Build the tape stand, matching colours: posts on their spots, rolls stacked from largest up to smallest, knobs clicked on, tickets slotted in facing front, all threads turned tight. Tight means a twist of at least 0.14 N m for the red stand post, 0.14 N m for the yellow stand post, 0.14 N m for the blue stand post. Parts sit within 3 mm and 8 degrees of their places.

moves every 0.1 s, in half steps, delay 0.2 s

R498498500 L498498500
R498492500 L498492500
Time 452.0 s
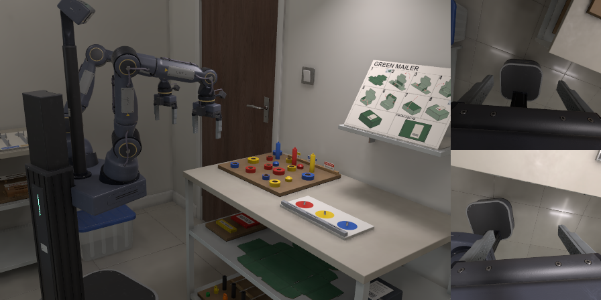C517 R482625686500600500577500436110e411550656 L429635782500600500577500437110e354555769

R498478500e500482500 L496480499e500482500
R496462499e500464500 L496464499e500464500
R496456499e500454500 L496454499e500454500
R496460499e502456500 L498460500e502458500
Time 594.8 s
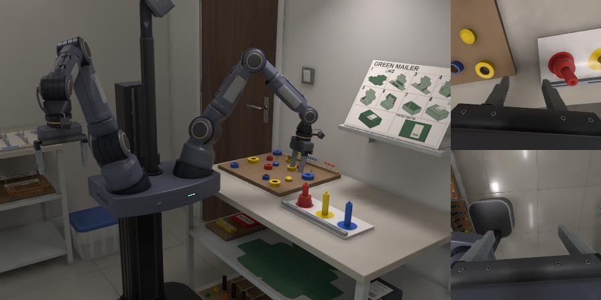C517 R385615555500600500419500442110e374540631 L574663695485599495536501407056e527551698

L465528623504488493500
L467528622504488493500
L467528624504486493500
L464528625504486493500
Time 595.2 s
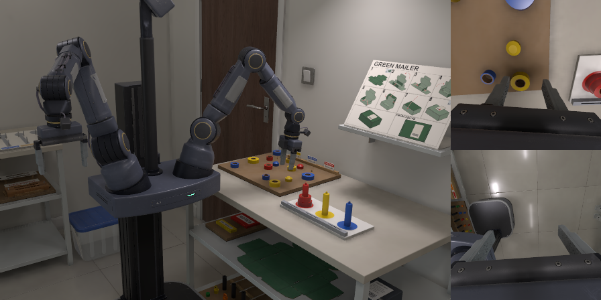C517 R385615555500600500419500442110e374540631 L567669720491599496545501411056e526551704

L465528623504486493500
L467526624504488493500
L466526617502488492500
L470524604502490494500
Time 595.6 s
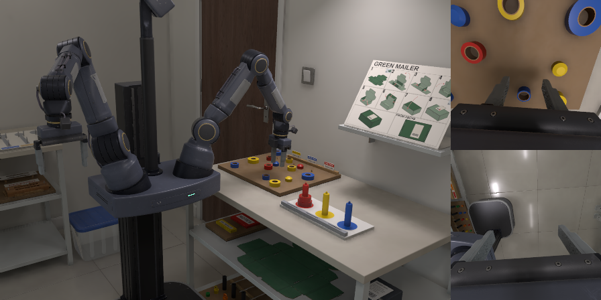C517 R385615555500600500419500442110e374540631 L561675746496600498554501416056e530555711

L474518584501494496500
L487510550
L493504523
hold
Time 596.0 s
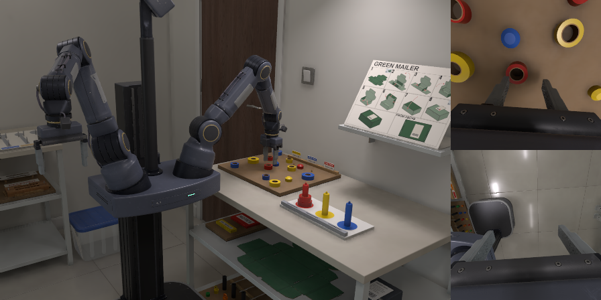C517 R385615555500600500419500442110e374540631 L555680767500600499559500419056e533562722

hold
hold
hold
L499498498
L499498496
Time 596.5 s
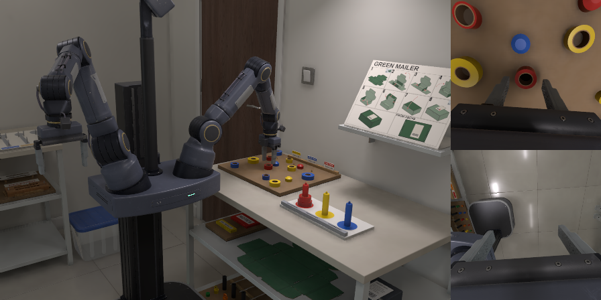C517 R385615555500600500419500442110e374540631 L554681770500600499559500419056e534564723

hold
hold
hold
L498516501
L498534501
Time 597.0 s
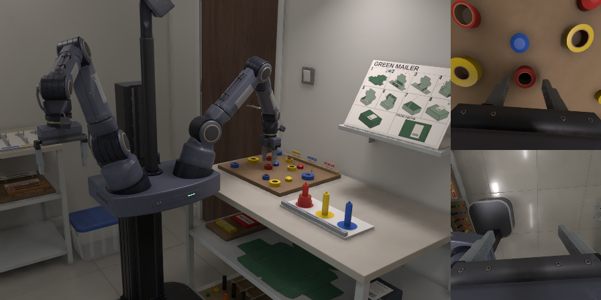C517 R385615555500600500419500442110e374540631 L555681770500600500559500419056e533563723

L498540501
L500532500502500501477
L498516499
L500506500501500498500
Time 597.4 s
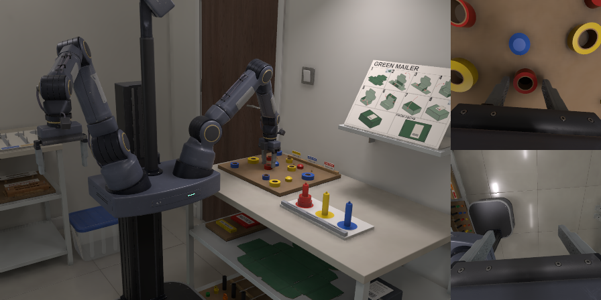C517 R385615555500600500419500442110e374540631 L554686770500600499559500419056e536567725

hold
L498498499
hold
L499494498
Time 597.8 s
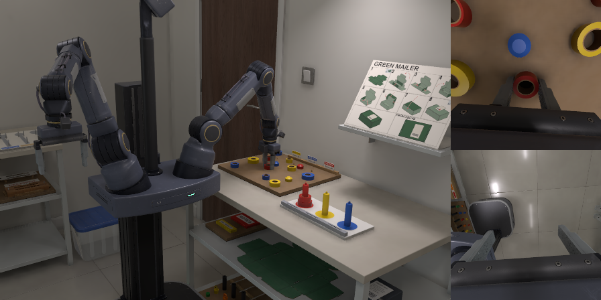C517 R385615555500600500419500442110e374540631 L554688770500600500559500420040e536568726

L502472494500500500490
L503448484
L510440461
L515446436500504500500
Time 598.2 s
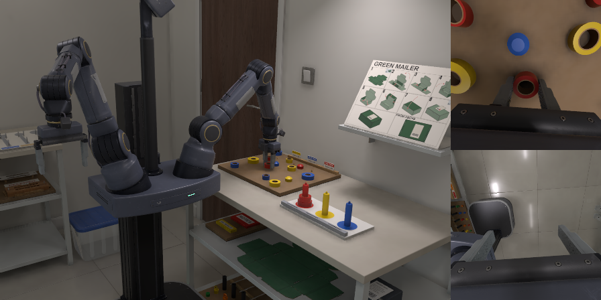C517 R385615555500600500419500442110e374540631 L555685769501600500559500419040e536566725

L524458407500508500500
L529472390499512502500
L532478380499512502500
L532478380500512500500
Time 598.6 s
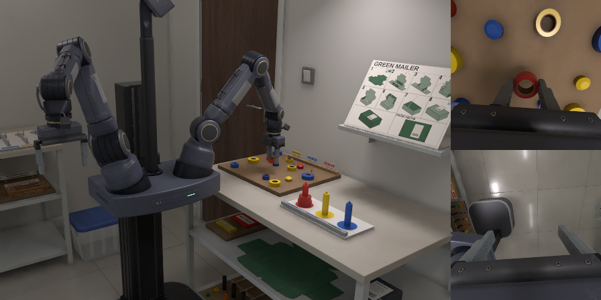C517 R385615555500600500419500442110e374540631 L558675754501600500556500417040e530557716

L532476380500514500500
L533478378498514499500
L533478378498514499500
L533478378500514500500
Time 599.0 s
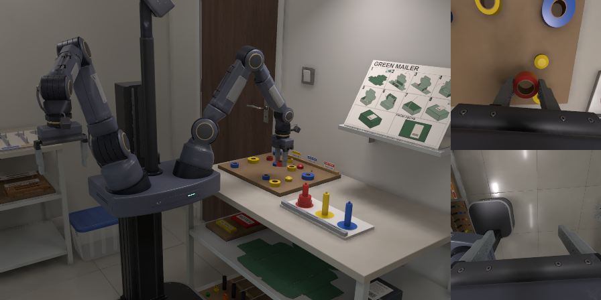C517 R385615555500600500419500442110e374540631 L565671730500600501548501412040e524551707

L532478380500512500500
L533478378500512500500e499498481
L532478380498512499500e506500479
L532478380498514499500e513504471
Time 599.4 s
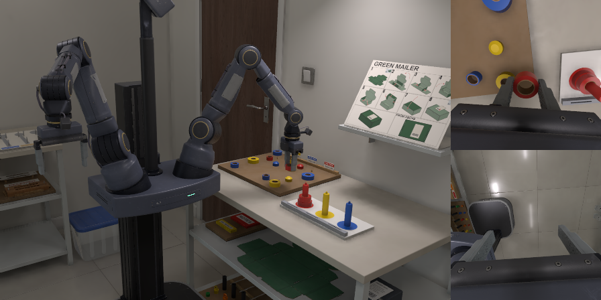C517 R385615555500600500419500442110e374540631 L572666704500600500540500408040e521548701

L532484380498514499500e520508462
L530494388500512500500
L524504407
L518510432
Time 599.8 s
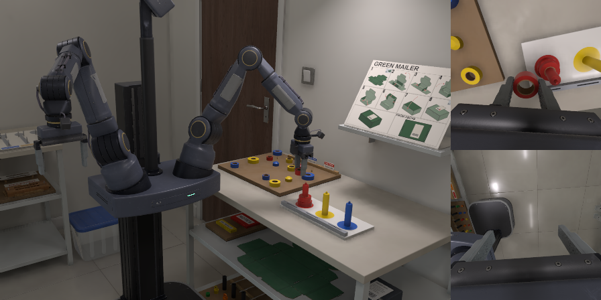C517 R385615555500600500419500442110e374540631 L579663677500600500530500405040e525550693

L508506467
hold
L498498501498502499500
hold
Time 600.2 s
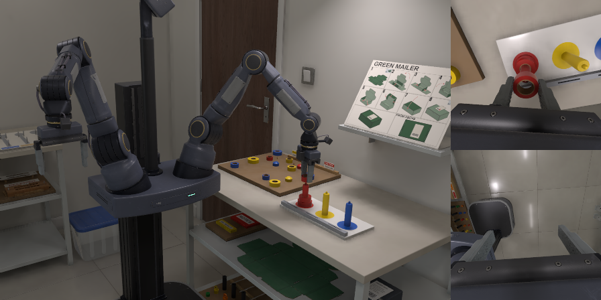C517 R385615555500600500419500442110e374540631 L581664668500600500529500404040e528552688

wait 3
L499500504
L498500506
hold
hold
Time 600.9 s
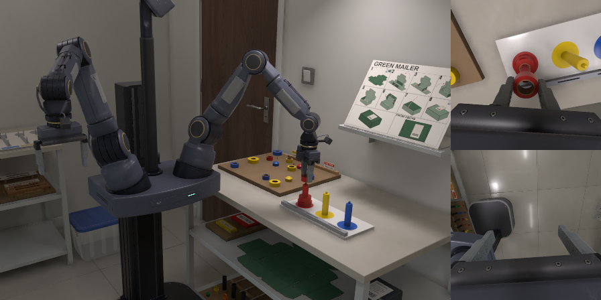C517 R385615555500600500419500442110e374540631 L581664668500600500528500404040e528552688

hold
L498508501
L498520501
L498528501
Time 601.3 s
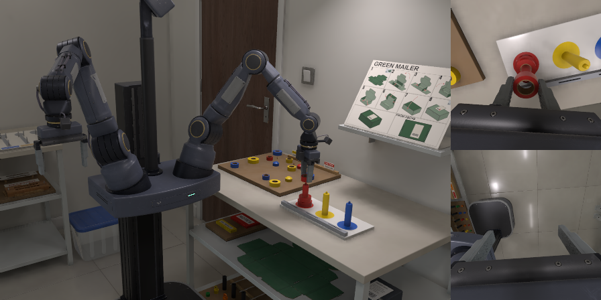C517 R385615555500600500419500442110e374540631 L581665668500600500528500404040e528552689

L500530500
L498540499
L498550501
L498550501
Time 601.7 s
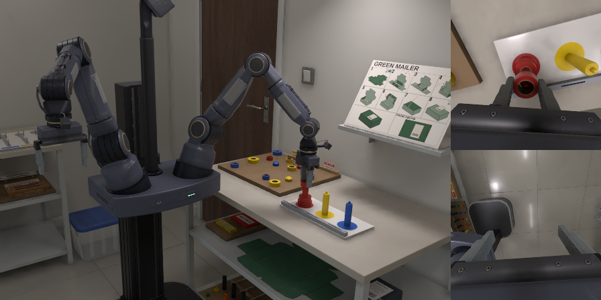C517 R385615555500600500419500442110e374540631 L581671668500600500528500404040e531554687

L499540502
L499522502
hold
hold
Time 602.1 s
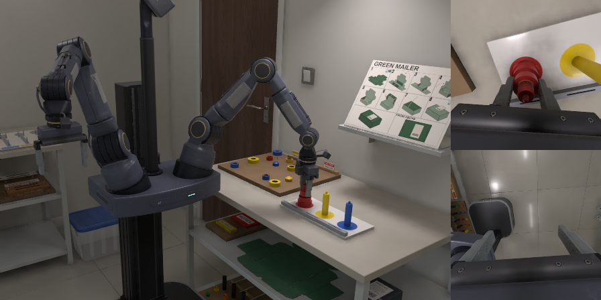C517 R385615555500600500419500442110e374540631 L581680668500600500528500404040e536559684

hold
hold
hold
L498498499
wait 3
L499498502500500500512
hold
hold
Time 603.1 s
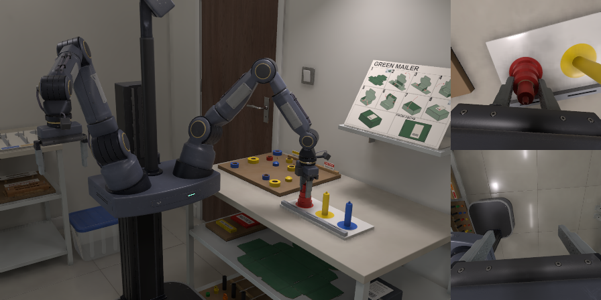C517 R385615555500600500419500442110e374540631 L581681668500600500528500404040e537559683

hold
hold
hold
L498484501
L496456505
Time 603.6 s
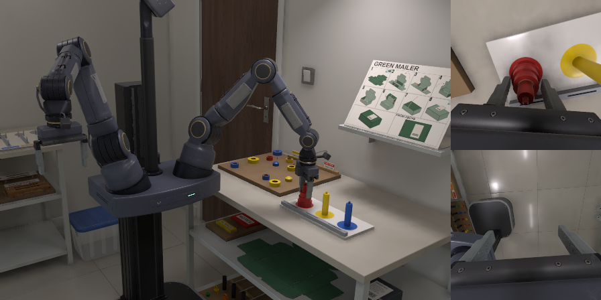C517 R385615555500600500419500442110e374540631 L581680668500600500528500404052e537559683

L496426513
L496406522
L493416538500498500496
L488446561500496500500
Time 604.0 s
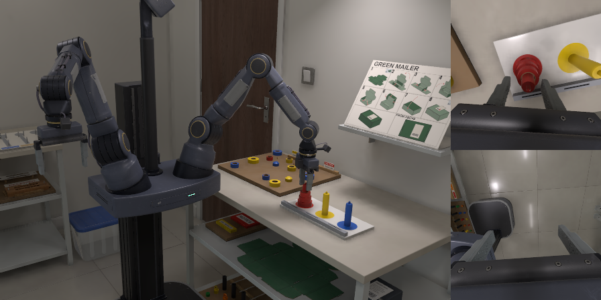C517 R385615555500600500419500442110e374540631 L581670669500600500528500404052e532555686

L483480589500492500500
L481504611500490500500
L479516625500486500500
L478520627500486500500
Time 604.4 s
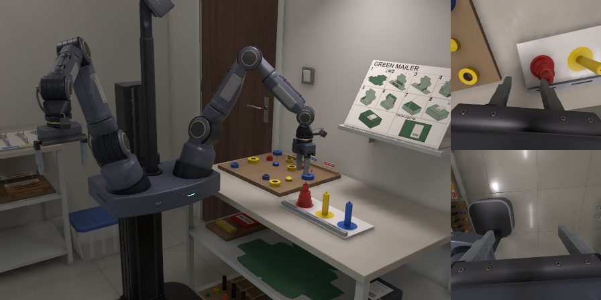C517 R385615555500600500419500442110e374540631 L578661683500600500532499405048e524549695

L477520631502484501500
L476520628502486501500
L476520627500486500500
L477520629500484500500
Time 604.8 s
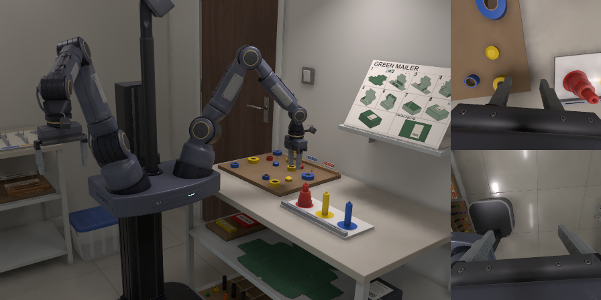C517 R385615555500600500419500442110e374540631 L574665709500600500542500409048e522548701

L477520629500484500500
L478520627500486500500
L476520627500486500500
L476518627502486501500
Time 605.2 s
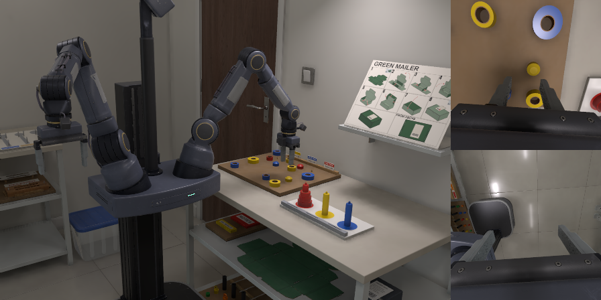C517 R385615555500600500419500442110e374540631 L570670736500600499551499414048e526552707

L477518625502486501500
L478520627500486500500
L476520627500484500500
L477520625501484498500
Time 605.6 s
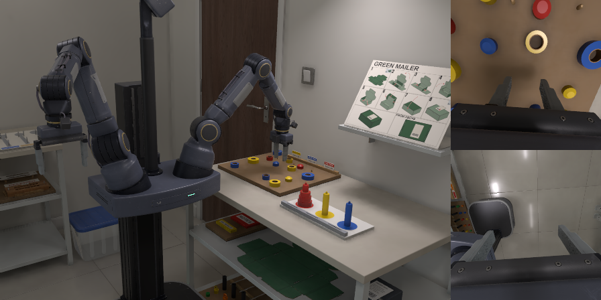C517 R385615555500600500419500442110e374540631 L566674762500600500560500420048e533559716

L477520625502486499500
L477520625502488501500
L481516609500490500500
L485512585
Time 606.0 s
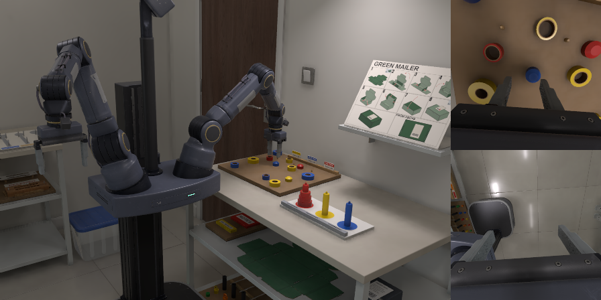C517 R385615555500600500419500442110e374540631 L562678788500600500568500426048e537571729

L490506553
L495502524
hold
hold
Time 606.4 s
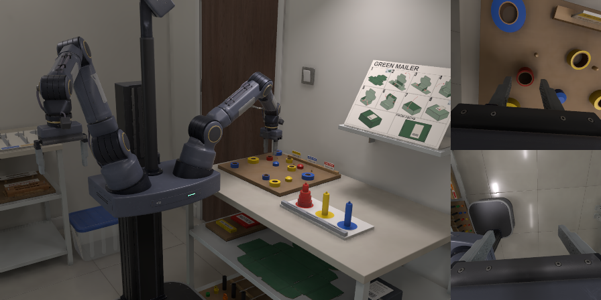C517 R385615555500600500419500442110e374540631 L560680804500600499570499429048e537582740

hold
hold
L499498498
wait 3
L499516498
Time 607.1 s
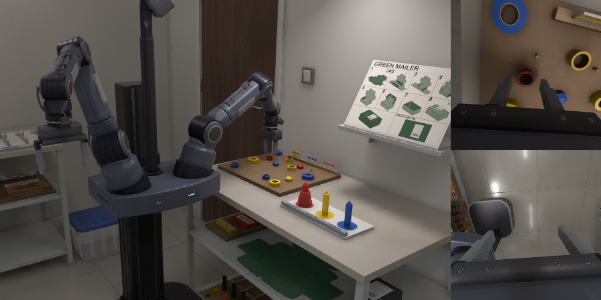C517 R385615555500600500419500442110e374540631 L560680804500600500570500429048e537582741

L499534498
L499540498
L498530499502498501477
L498516499
hold
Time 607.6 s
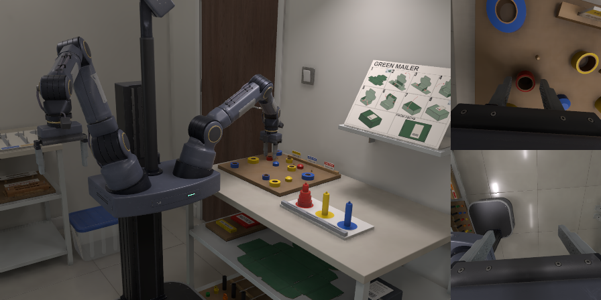C517 R385615555500600500419500442110e374540631 L560686804500600500570500429048e538585742

hold
hold
hold
L499494498
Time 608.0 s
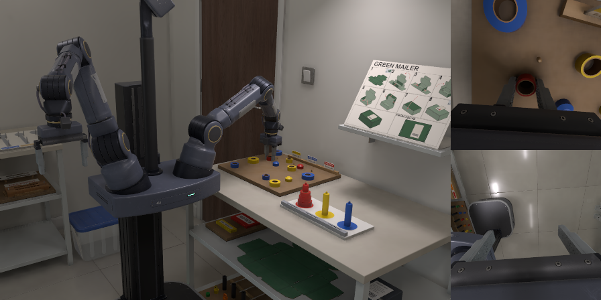C517 R385615555500600500419500442110e374540631 L560688804500600500571500429032e539586742

L500472492
L501446482500502500490
L507440456
L511448428500504500500
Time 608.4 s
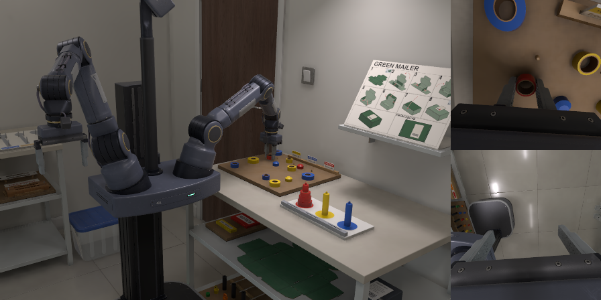C517 R385615555500600500419500442110e374540631 L560685803500600500571500429032e539585741

L516466398498508499500
L520476381498512499500
L520482372500514500500
L521482370500514500500
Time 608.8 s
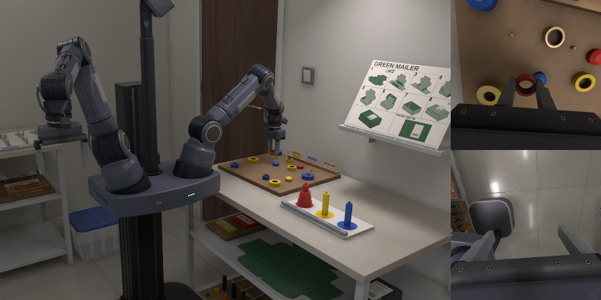C517 R385615555500600500419500442110e374540631 L562676787500600500567500426032e537572731

L520482372500516500500
L521482368500516500500
L520484372500514500500
L522484373498514501500
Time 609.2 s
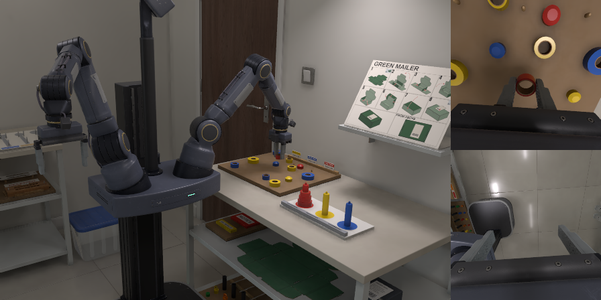C517 R385615555500600500419500442110e374540631 L566673760501600501559500419032e533560717

L522484373498516501500
L523484371500516500500
L520484372500514500500
L521482370498514499500
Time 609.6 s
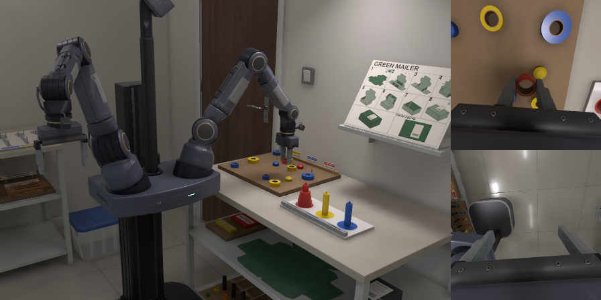C517 R385615555500600500419500442110e374540631 L571669734500600500550500413032e527553708

L523482371498514499500
L521484370500516500500
L520484372500516500500
L521484370500516500500
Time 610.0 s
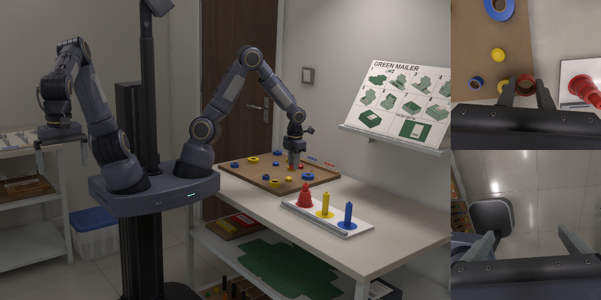C517 R385615555500600500419500442110e374540631 L575666707500600500541500409032e523549701

L522488373498514499500
L521494377498512499500
L516500400
L509504428500504500500
